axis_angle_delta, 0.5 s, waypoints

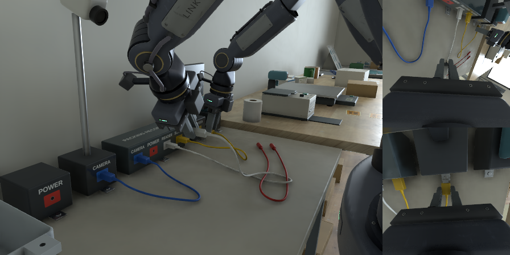R 585 -209 42, 21 0 -98, -1 -100 0, 21. L 478 89 135, 5 -64 -77, 6 -77 64, 10. Base. Camera 163 616 322, 49 -82 -29, -85 -52 2

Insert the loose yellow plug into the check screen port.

right position: 2.3 0.0 0.1; rotation: -0.60 0.42 0.68 0.7; gripper: 0.0
left position: 0.0 0.0 0.0; gripper: 0.0
base: 0.0 0.0 0.0
